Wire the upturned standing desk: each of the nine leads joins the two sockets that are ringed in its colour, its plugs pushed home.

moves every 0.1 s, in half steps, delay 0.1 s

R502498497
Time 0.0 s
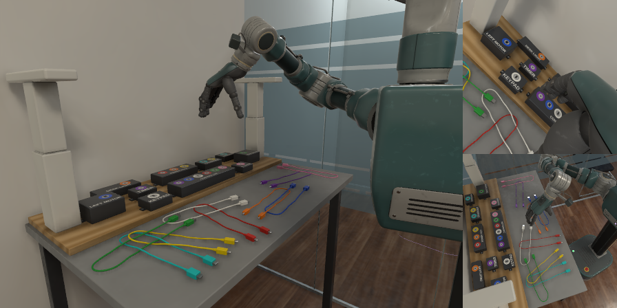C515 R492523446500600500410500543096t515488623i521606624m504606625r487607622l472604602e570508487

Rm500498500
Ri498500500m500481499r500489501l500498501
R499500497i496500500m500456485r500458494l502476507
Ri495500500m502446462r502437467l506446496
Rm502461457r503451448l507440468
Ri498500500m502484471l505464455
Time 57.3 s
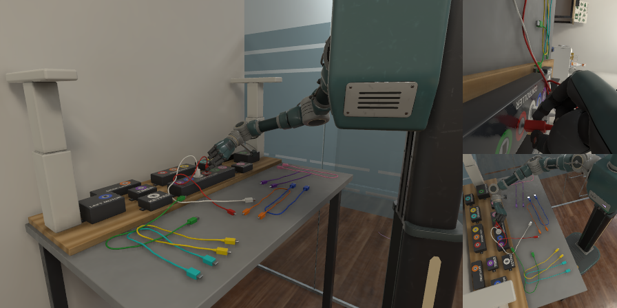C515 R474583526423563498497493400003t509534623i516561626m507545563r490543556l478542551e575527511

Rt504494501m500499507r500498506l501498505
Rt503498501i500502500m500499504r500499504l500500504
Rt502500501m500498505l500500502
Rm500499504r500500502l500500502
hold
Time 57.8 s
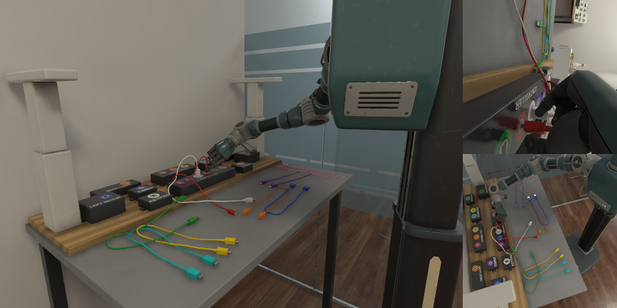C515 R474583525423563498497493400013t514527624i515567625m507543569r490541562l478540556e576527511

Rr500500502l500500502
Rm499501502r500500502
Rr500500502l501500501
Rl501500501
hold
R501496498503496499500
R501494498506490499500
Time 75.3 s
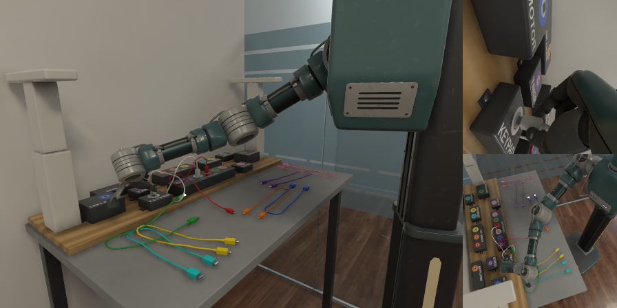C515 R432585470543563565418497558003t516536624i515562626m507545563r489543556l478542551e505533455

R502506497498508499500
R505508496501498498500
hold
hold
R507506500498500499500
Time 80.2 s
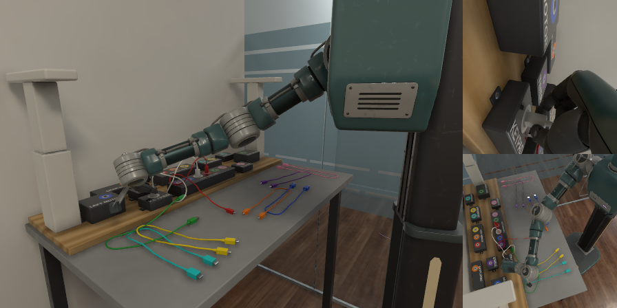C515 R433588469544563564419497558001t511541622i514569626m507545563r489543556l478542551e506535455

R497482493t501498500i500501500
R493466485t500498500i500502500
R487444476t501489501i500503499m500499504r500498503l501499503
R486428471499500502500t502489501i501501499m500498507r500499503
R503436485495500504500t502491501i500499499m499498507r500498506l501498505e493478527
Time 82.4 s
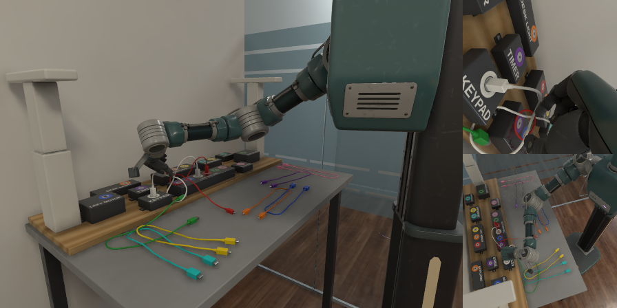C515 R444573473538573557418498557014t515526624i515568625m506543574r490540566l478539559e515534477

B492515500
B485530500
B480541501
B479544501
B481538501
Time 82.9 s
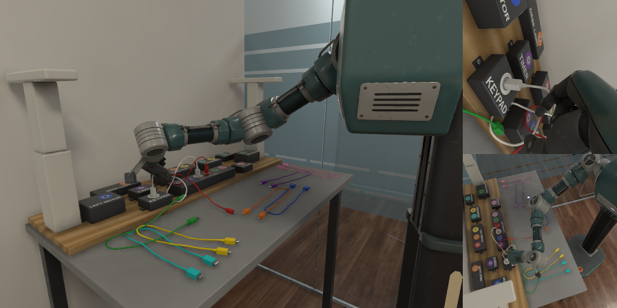C515 R446573459538573557418498557014t515526624i515568625m506543574r490540566l478539559e517534465

B488524500
hold
hold
hold
hold
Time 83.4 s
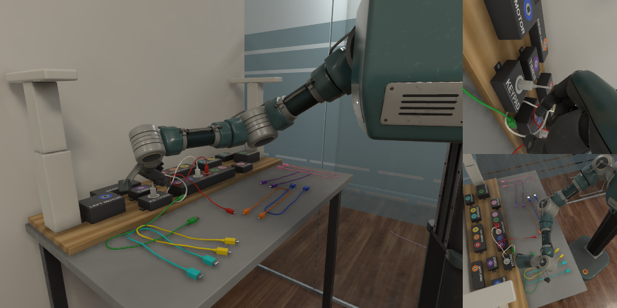C515 R447573450538573557418498557014t515526624i515568625m506543574r490540566l478539559e519534453

hold
hold
hold
hold
hold
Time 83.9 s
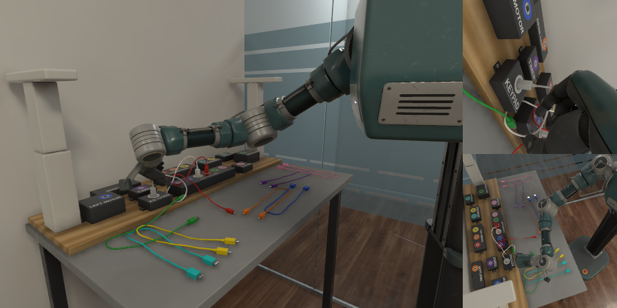C515 R447573450538573557418498557014t515526624i515568625m506543574r490540566l478539559e519534453

hold
R541500521491498506500
R582500547485498511500
R604502567481496513500
R601502568478496514500
R598504566478496514500e625486590
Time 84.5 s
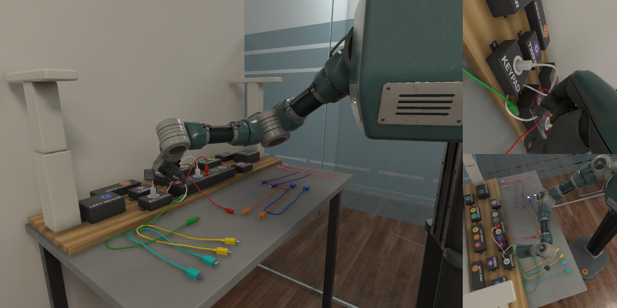C515 R460574458532580551417498555014t515526624i515568625m506543574r490540566l478539559e533537467

R596504565479496512500e630470583
R598504566479496512500e636456575
R600504567479498512500e641438567
R601504565478496511500
R599504564478496511500
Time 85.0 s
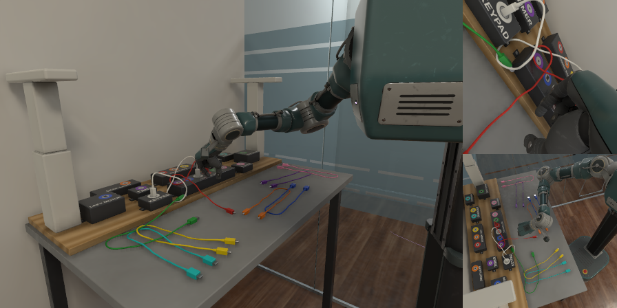C515 R485576474519592535415498553014t515526624i515568625m506543574r490540566l478539559e568528487

R599504564479496512500
R596504565478496514500
R598504563478494514500
R598502563478494511500
R600502562478494511500
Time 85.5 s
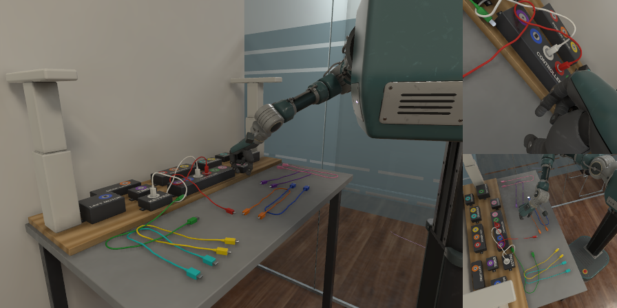C515 R510578490507598516413498550014t515526624i515568625m506543574r490540566l478539559e599493495

R599504564478496511500
R602504564478496511500
R603504562478494511500
R604506560476494510500
R602510556474496509500
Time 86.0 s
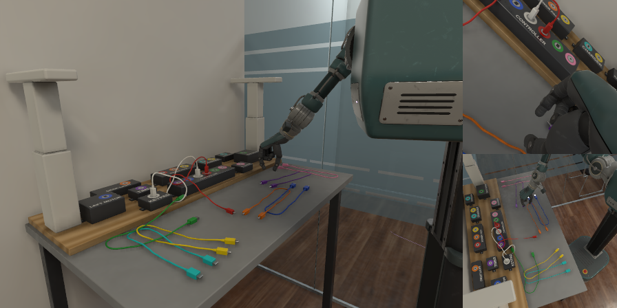C515 R536579507497600497411499546014t515526624i515568625m506543574r490540566l478539559e610467489

R598510551477496508500e555530477
R591510548480496508500e534528487
R569520538484496506500
R543536525489498505500
R519542511
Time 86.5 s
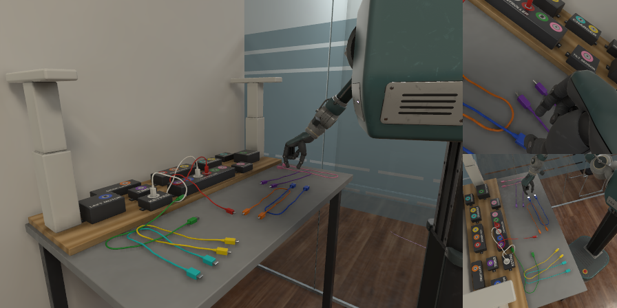C515 R558581519489597479410500544014t515526624i515568625m506543574r490540566l478539559e623473483

R505538503498500499500
R499522497
R498508496
hold
hold
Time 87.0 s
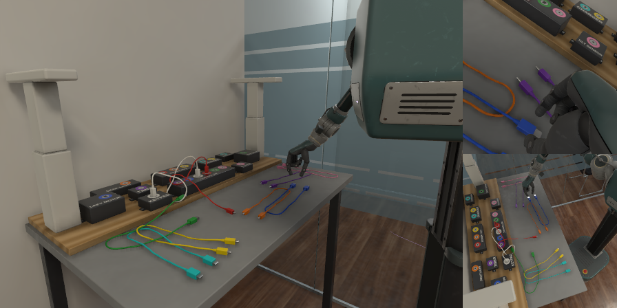C515 R562590521488596475410500543014t515526624i515568625m506543574r490540566l478539559e621479485

hold
hold
R497498498
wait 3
R499498497500494500500
R498498499500488500500
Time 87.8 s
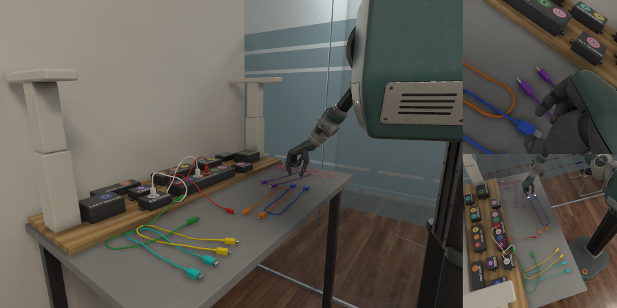C515 R562590521488596475410500543014t515526624i515568625m506543574r490540566l478539559e621479486

R497500498500480500500
R495500497500472500500
R494500498500464500500
R496498499500462500500
R495498497500460500500
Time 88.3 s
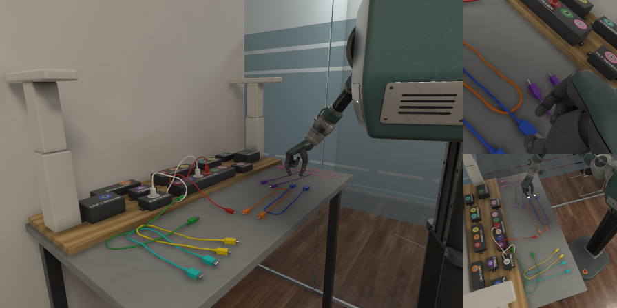C515 R561590521494596473402500520014t515526624i515568625m506543574r490540566l478539559e617481488

R495498497500460500500
R495498497498462499500
R495498497498462499500
R497498498500462500500
R495500497500462500500
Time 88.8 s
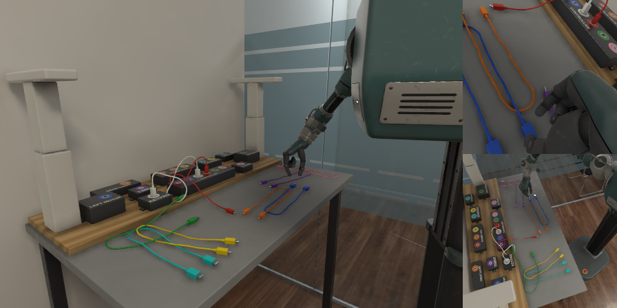C515 R560590521504596473401500485014t515526624i515568625m506543574r490540566l478539559e610485491

R495500497500462500500
R495498497501460498500
R495498497501460498500
R495498497498462499500
R496498495498462499500
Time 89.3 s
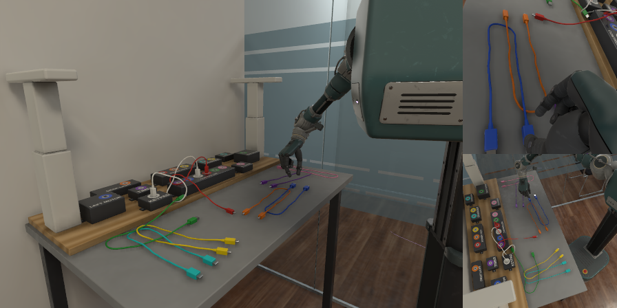C515 R560590521513596477412500452014t515526624i515568625m506543574r490540566l478539559e603490494

R496498495500462500500
R496498495500460500500
R496498495500460500500
R496498495500462500500
R496498495501462498500
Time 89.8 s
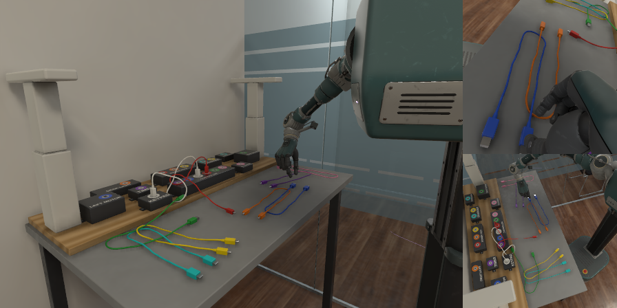C515 R559590521520596482435500424014t515526624i515568625m506543574r490540566l478539559e596494496

R498498496499462497500
R496498495498462499500
R496498495500460500500
R497498493500460500500e469504503
R499498494501462498500
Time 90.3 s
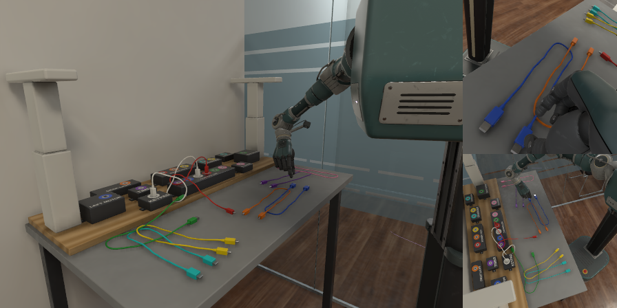C515 R558590521525596491465500406014t515526624i515568625m506543574r490540566l478539559e589497496

R498496496501462498500
R499498494500462500500
R497498493500460500500
R499498494500460500500
R499498494500462500500
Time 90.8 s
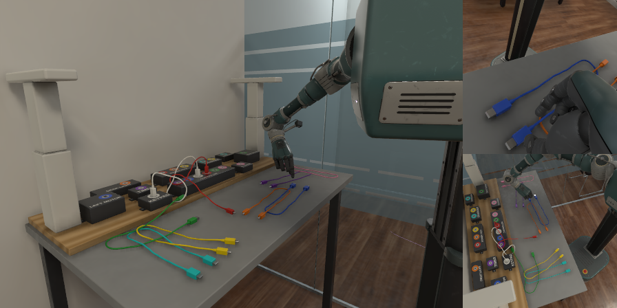C515 R557590521527596500500500400014t515526624i515568625m506543574r490540566l478539559e585497497

R499498494500462500500
R497498493501460498500
R498498496501460498500
R501498496498462499500
R501498496498462499500
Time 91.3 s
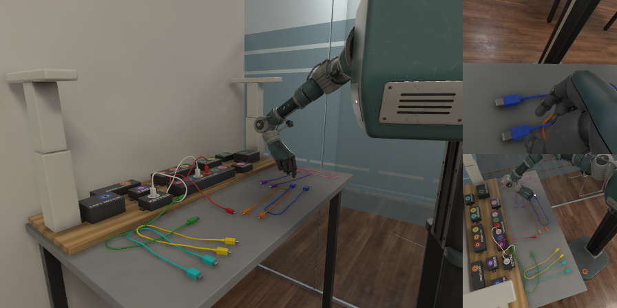C515 R557590521525596510535501406014t515526624i515568625m506543574r490540566l478539559e583497497

R499498494500462500500
R498498496500462500500
R499498497501462498500
R501498496501460498500
R499498494500462500500
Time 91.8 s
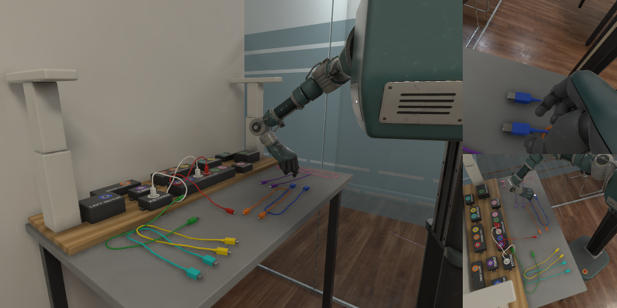C515 R556590521521596518565500424014t515526624i515568625m506543574r490540566l478539559e583496497

R501498496500464500500
R499498497500466500500
R499498497500474500500
R499498497500484500500
hold
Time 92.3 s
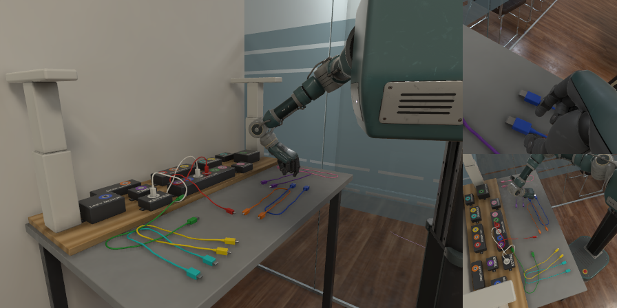C515 R556590520515596523584500446014t515526624i515568625m506543574r490540566l478539559e585496497

hold
hold
hold
R502498497
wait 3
B500501500
B501505500
B502508500
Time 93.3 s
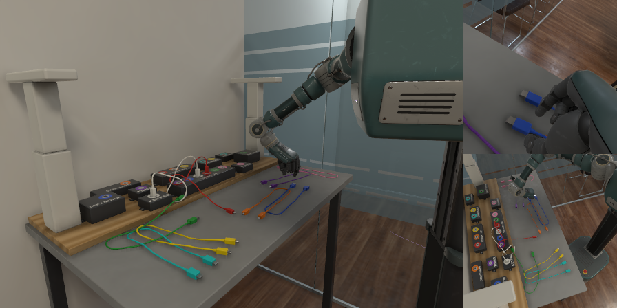C515 R556590520515596523585500447014t515526624i515568625m506543574r490540566l478539559e585496497

hold
R501498496
hold
hold
hold
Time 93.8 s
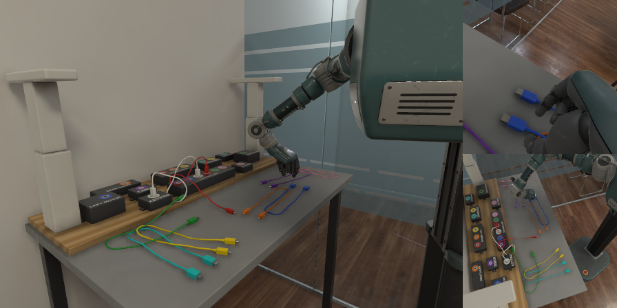C515 R555590518515596523585500447014t515526624i515568625m506543574r490540566l478539559e584496495

hold
hold
hold
hold
R505512496513500492500
R509526497526500484500
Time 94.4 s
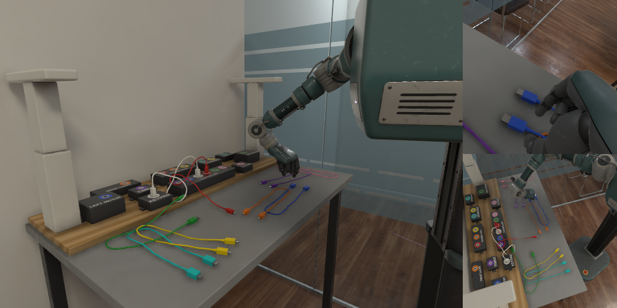C515 R555590519515596523585500447014t515526624i515568625m506543574r490540566l478539559e584496495

R511534495534502480500
R511532495534502480500
R506532495534502480500
R506532495531500480500
R503530495521500488500
